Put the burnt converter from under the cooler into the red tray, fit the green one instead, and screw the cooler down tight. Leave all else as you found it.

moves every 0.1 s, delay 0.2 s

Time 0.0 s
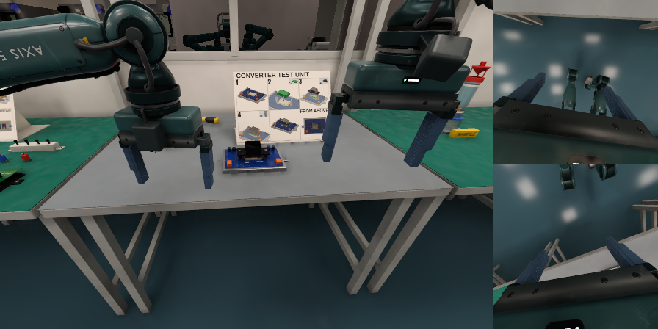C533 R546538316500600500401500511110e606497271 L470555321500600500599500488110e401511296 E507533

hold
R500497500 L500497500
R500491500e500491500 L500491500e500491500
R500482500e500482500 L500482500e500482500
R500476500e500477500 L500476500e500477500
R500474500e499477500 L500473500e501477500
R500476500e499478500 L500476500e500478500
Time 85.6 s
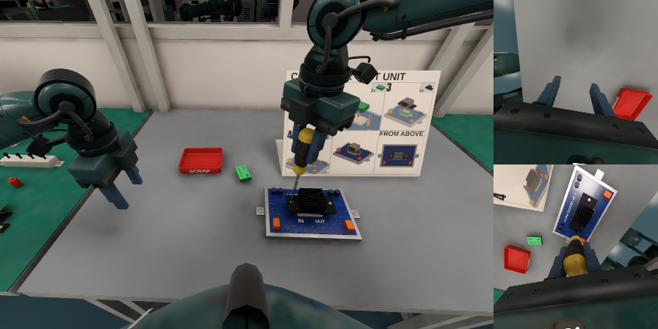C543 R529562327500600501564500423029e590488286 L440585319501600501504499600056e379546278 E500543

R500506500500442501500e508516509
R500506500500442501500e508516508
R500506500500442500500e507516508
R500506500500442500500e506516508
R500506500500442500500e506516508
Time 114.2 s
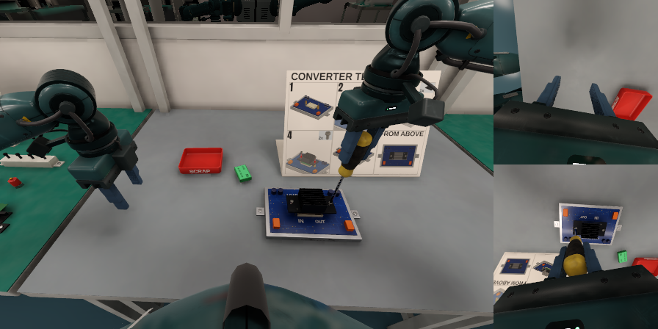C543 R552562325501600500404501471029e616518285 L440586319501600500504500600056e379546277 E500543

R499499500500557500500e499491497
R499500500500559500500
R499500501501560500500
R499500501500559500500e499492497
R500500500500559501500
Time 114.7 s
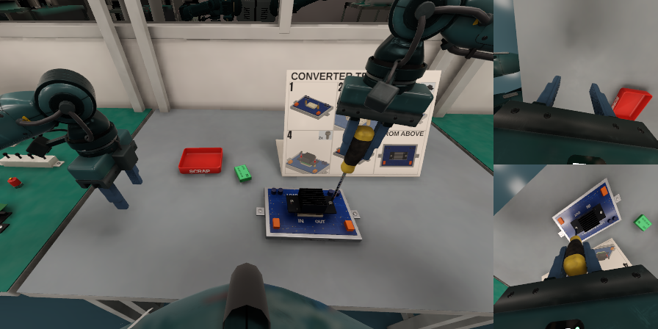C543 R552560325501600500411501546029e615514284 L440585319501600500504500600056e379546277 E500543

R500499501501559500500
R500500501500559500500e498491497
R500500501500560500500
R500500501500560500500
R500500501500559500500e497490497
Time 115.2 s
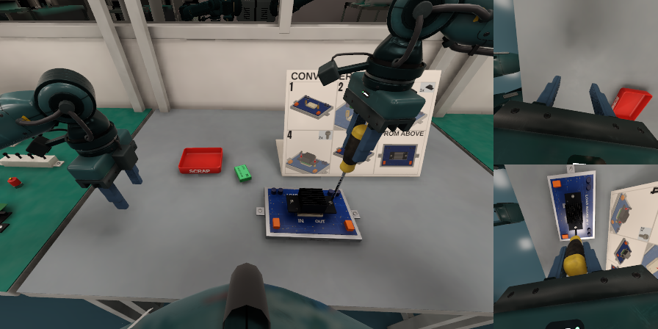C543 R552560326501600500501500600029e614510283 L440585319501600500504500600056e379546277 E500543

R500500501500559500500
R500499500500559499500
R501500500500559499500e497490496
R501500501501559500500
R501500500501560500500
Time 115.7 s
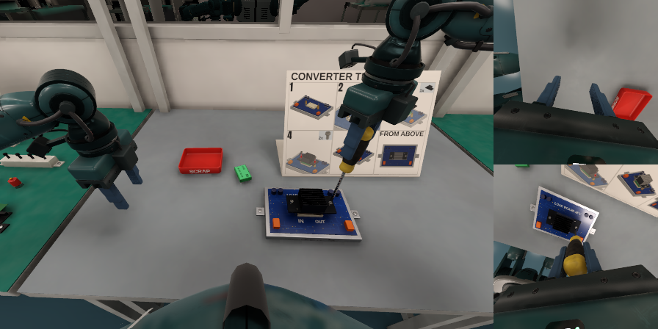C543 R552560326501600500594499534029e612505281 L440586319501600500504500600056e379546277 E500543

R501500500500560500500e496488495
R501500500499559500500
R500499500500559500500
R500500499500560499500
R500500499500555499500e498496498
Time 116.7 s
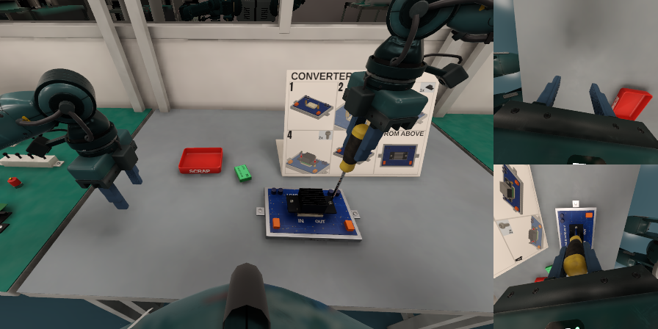C543 R553560326501600500517500401029e610498278 L440585319501600500504500600056e379546277 E500543

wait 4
R500505499500505500500
R500510499500508500500
R500510499500499500500
R500507500500485501500
R500506500500466501500
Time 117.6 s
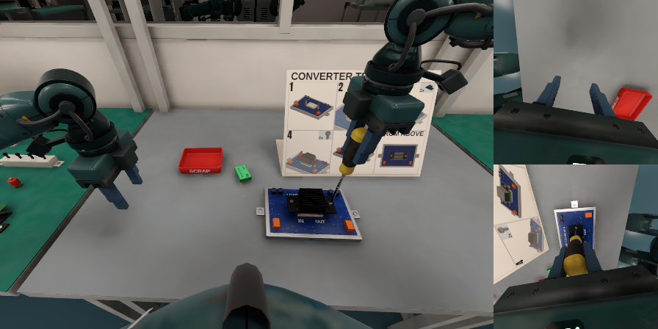C543 R553562326501600501511500401029e610498278 L440585319501600500504500600056e379546277 E500543

R500505501499450500500
R500505501499443500500
R500505500500442501500e504511504
R500505500500441501500e504509503
R499505500500441500500e503510504
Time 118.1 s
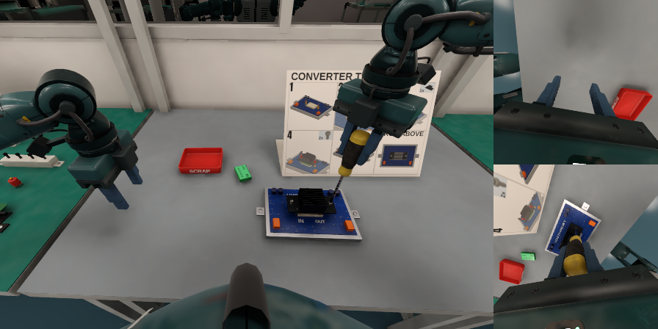C543 R553563326501600500570500428029e612503280 L440586319501600500504499600056e379546277 E500543

R499505500500441500500e503511504
R500505500499441500500e504511504
R500505499499440501500e504511503
R500505499499440501500e504511503
R500505499500441500500e503511503
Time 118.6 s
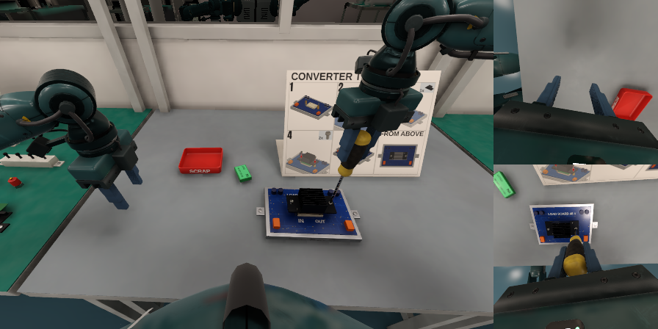C543 R552563326501600501592499538029e614508282 L440586319501600501504499600056e379546277 E500543

R500505499499441500500e503510503
R500505499499441500500e503510503
R501505499499441500500e503509502
R501505499499441500500e503509502
R501505499499441500500e503510502
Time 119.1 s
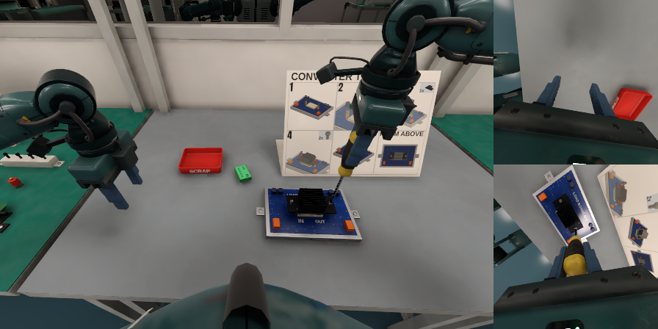C543 R552563326501600501520499598029e615512283 L440586319501600501504499600056e379546277 E500543

R501505499499441500500e502509502
R501505499499441500500e502509502
R501505499499441500500e502509502
R501505500499440500500e502509502
R501505500499441500500e502508502
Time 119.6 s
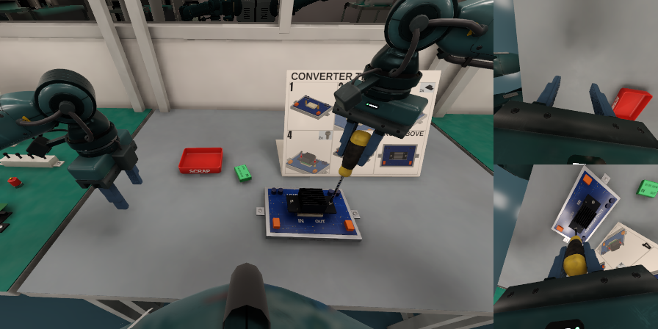C543 R552563325501600501423500564029e615515284 L440585319501600500504500600056e379546277 E500543

R501504500499445500500e501507502
R501497500499464500500
R500491500499490500500
R500490499500522500500
R499495499501546500500
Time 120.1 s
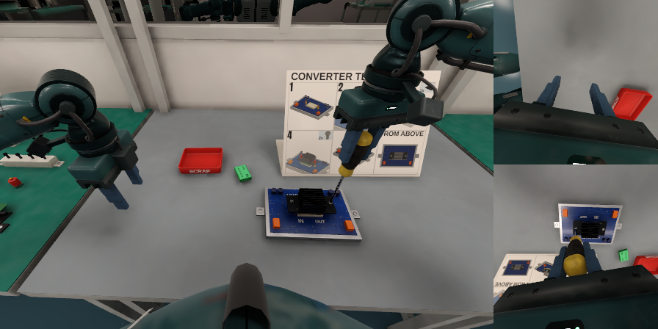C543 R552562325500600501403501475029e616518285 L440586319501600500504500600056e379546277 E500543

R499499500500557500500e499491497
R499500501500559500500
R499499501500559500500
R499500501500559500500e499491497
R500500501500560500500
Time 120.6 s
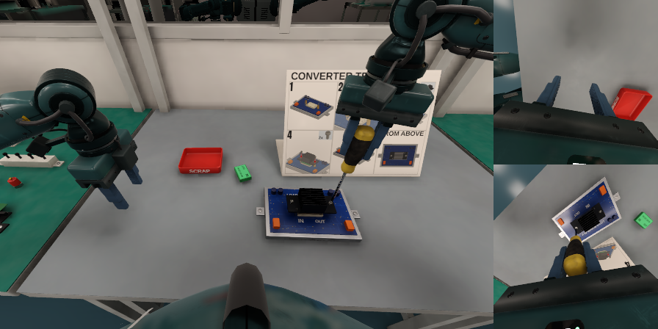C543 R552560325501600500413501549029e615515284 L440585319501600500504500600056e379546277 E500543

R500500501501559500500
R500500501501559500500
R500500501500560500500e498491497
R500500501500559500500
R500500500500559500500
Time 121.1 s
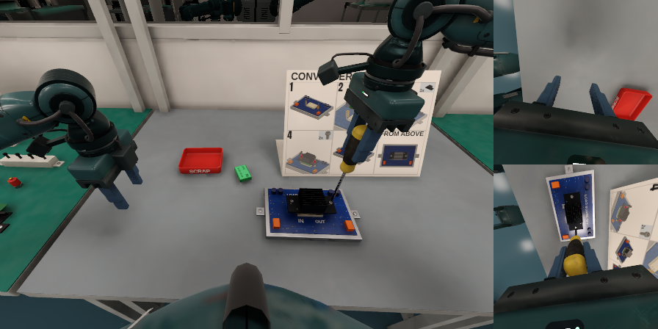C543 R552560326500600500516499599029e614510283 L440585319501600500504500600056e379546277 E500543

R500500500500559500500e497490496
R500500501500559500500
R501499501500560500500
R501500500500560500500e497490496
R501500500500559499500
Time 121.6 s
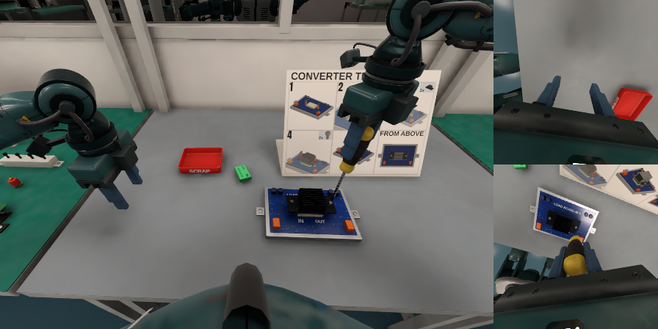C543 R552560326500600500591500541029e613506281 L440585319501600500504500600056e379546277 E500543

R500500500500559499500
R500499500500559500500e495488495
R501499500500559500500
R501499499500559500500
R500500499500556500500e494488495
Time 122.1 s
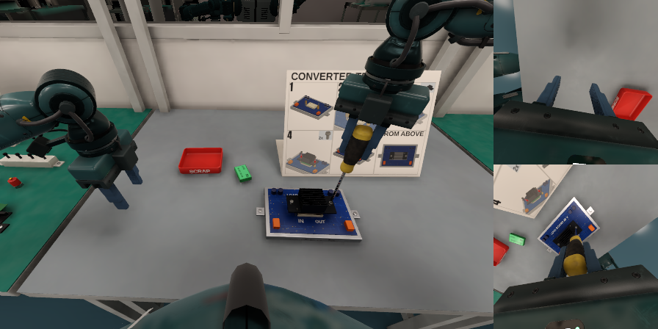C543 R552560326500600500571500429029e611499278 L440586319501600500504500600056e379546277 E500543

R500500500500535500500
R500500500500513500500
hold
hold
R500499500
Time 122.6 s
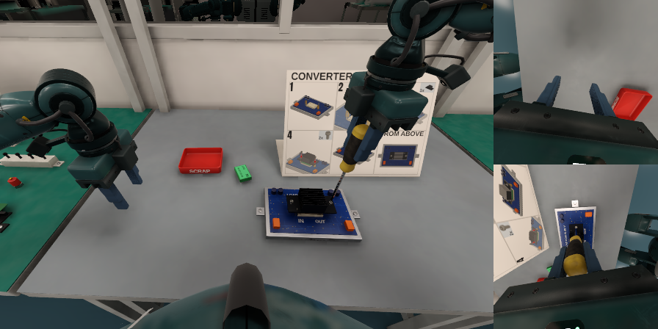C543 R553560326500600501514501401029e610496277 L440585319501600500504500600056e379546277 E500543

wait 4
R500505500500498500500
R500511500500496500500e503509506
R500511501500490500500e506514507
R501507501500482500500e505513506
R500505501500466500500e505512504
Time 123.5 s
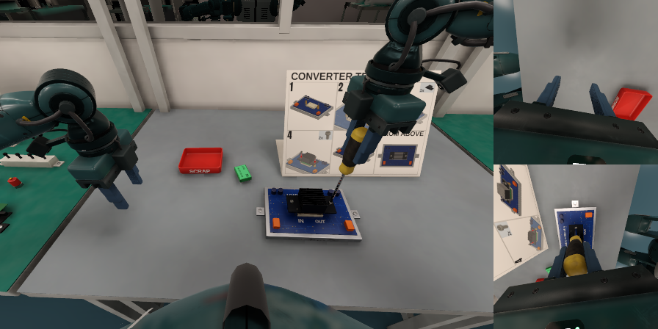C543 R553562326500600500516500401029e610498278 L440586319501600500504500600056e379546277 E500543

R500505501500450500500e504512505
R500505501500443501500e505512504
R500505500500441501500e504511504
R500505500500442501500e504511504
R500505500500442500500e504511504
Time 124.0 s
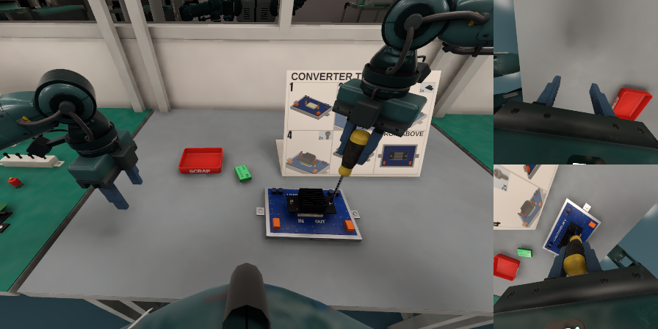C543 R552563327501600500582500443029e613504281 L440586319501600501504499600056e379546277 E500543

R500505500500441500500e503511504
R500505500500441500500e503511503
R500505500500441500500e503510503
R500505500500441501500e503510503
R500505500500441501500e503510503
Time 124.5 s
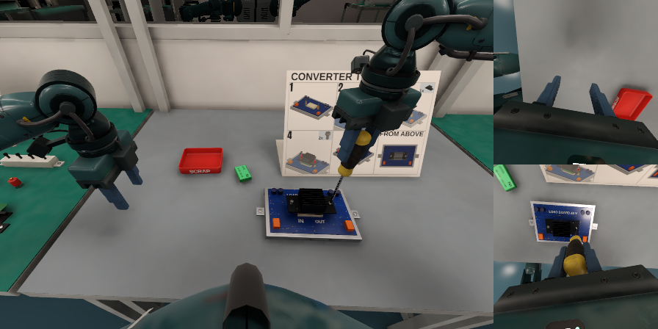C543 R552563326501600500593499535029e614508282 L440586319501600500504500600056e379546277 E500543

R500505499500442500500e503510502
R500505499500441500500e502509502
R501505499499441500500e502505501
R501505500499441500500e502504501
R501505499499441500500e502506501
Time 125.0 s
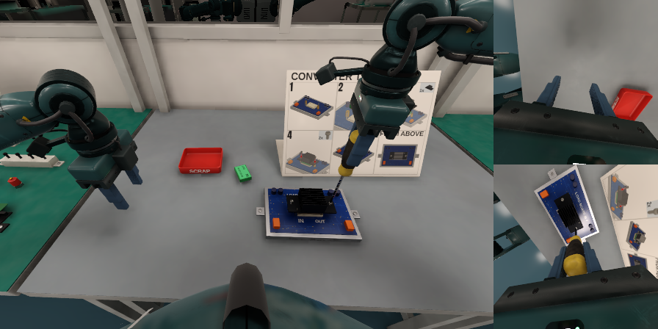C543 R552563326501600501513499599029e615512284 L440585319501600500504500600056e379546277 E500543

R501505499499442500500e502509502
R501505499499441500500e503508501
R501505500499441500500
R501505500499441500500
R501505500499441500500
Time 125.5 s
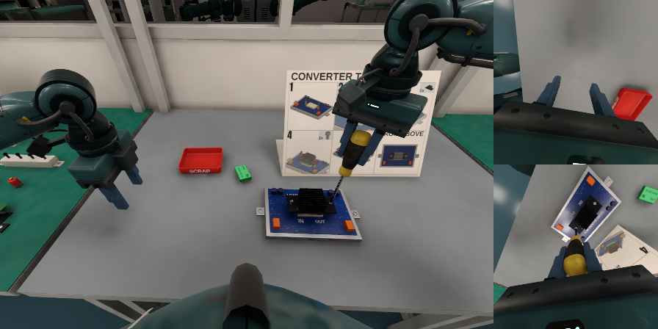C543 R552563325501600501419500558029e615515284 L440586319501600500504500600056e379546277 E500543

R502504500499445500500e502507501
R501497500500465500500e501500499
R501491500500491500500
R500490500500522500500
R499495500500546500500
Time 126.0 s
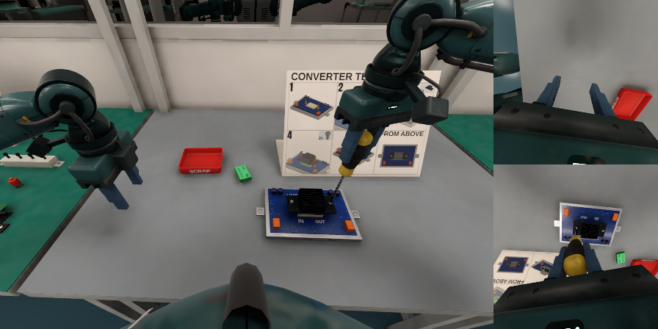C543 R552562325500600500405500469029e616518285 L440586319501600500504500600056e379546277 E500543

R499500500500557500500e498491498
R499500500500559500500
R499499500500559500500
R499500500500559500500e499492497
R500500501500559500500
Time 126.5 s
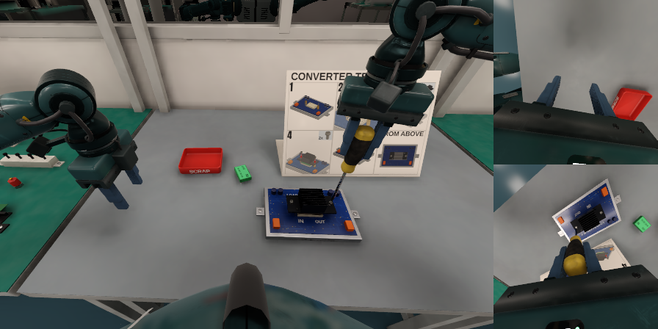C543 R552560325501600500410500544029e615514284 L440586319501600500504500600056e379546277 E500543

R500500501500559500500
R500500501500559500500e498491497
R500500501501559500500
R499499501501559500500
R500500501500560500500
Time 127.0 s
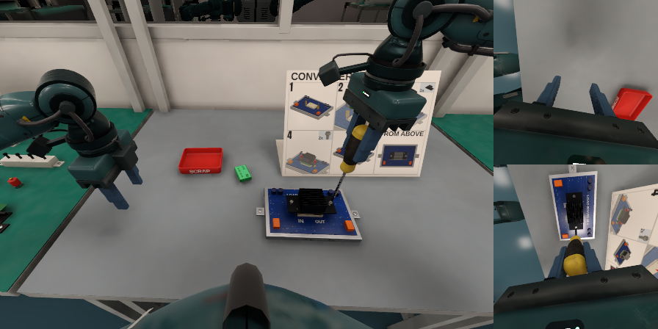C543 R552560326500600500498500600029e614510283 L440586319501600500504500600056e379546277 E500543

R500500501500559500500
R500500500500559500500
R501500500500560500500e497490496
R501500500500560499500
R501499501500559499500
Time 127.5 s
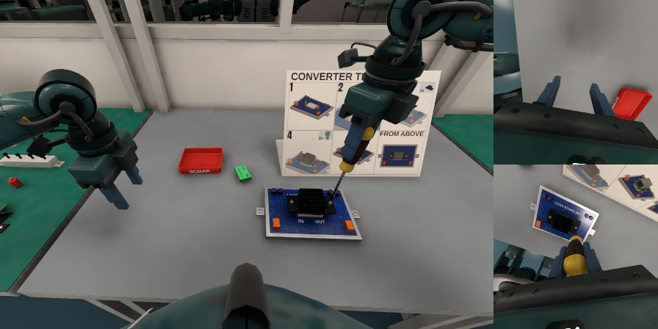C543 R552560326500600500588500547029e613507282 L440586319501600500504500600056e379546277 E500543

R501500500500559500500e496490496
R501500500500560500500
R500500500500559500500
R500500500500559500500e495488495
R501499499500556500500
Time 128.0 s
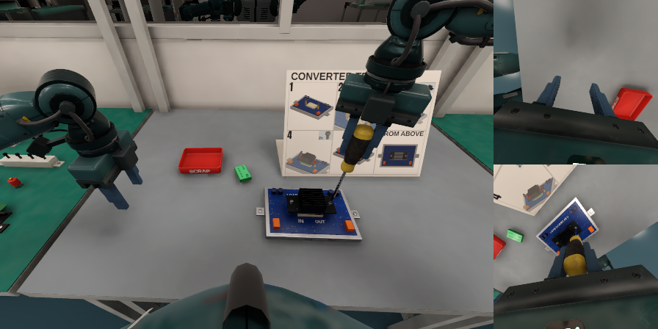C543 R553560326501600500582500442029e612502279 L440586319501600500504500600056e379546277 E500543

R500499499500535500500
R500500500500513500500
hold
hold
hold
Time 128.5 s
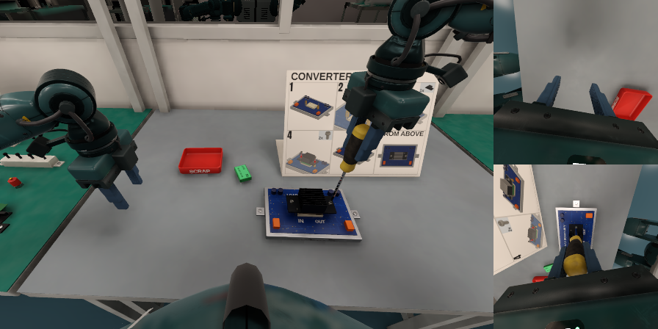C543 R553560326500600500520500402029e610498277 L440586319501600500504500600056e379546277 E500543

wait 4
R500505500500498500500
R500511499499495500500
R500511499499489500500
R500507500500481500500
R500506500500465500500
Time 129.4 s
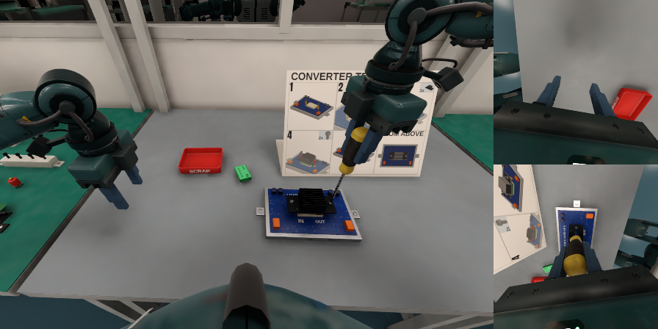C543 R553562326500600500525500403029e611499278 L440586319501600500504500600056e379546277 E500543

R500506501500450500500e504510504
R500506501499443500500e503510505
R500506500500441501500e504511504
R500506500500440501500
R500506500500440501500
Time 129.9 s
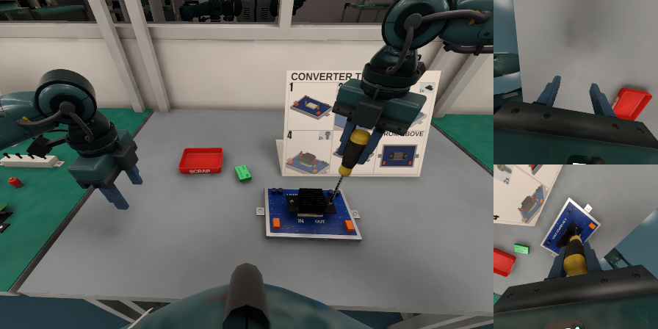C543 R552563327501600500586499450029e612503280 L440586319501600501504499600056e379546277 E500543

R500506500500441500500
R500506500500441500500e503511504
R500506500499441500500e503509503
R500506500499441501500e503509503
R501506499500441501500e503510502
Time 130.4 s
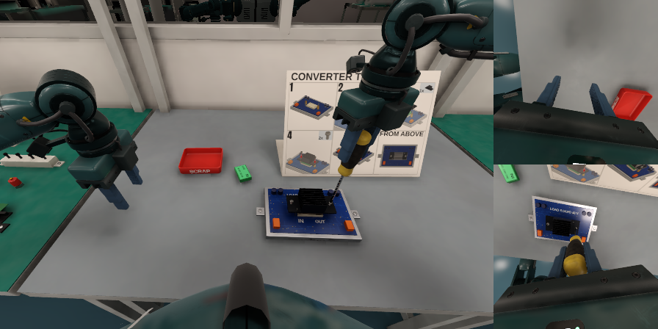C543 R552563326501600500584499554029e613508283 L440586319501600501504499600056e379546277 E500543

R501506499500440501500e503510502
R500506499500441500500e503511503
R500506499499440500500e503510503
R501506499499441500500e502510503
R501506499499440500500e503510502
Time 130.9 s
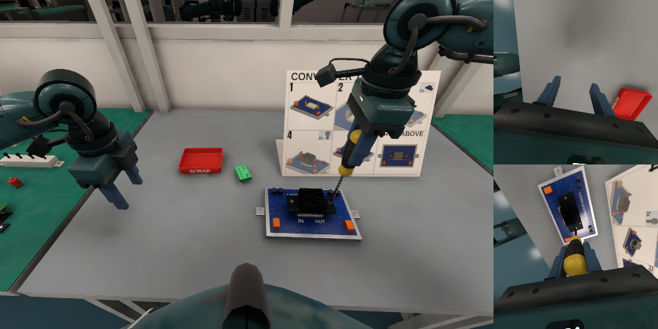C543 R552563326501600501501499600029e615512283 L440586319501600500504499600056e379546277 E500543

R501506499499440500500e502509502
R501506500499441500500e502509502
R501506500499441500500e502509502
R501506500499444500500e502508502
R501506500499465500500
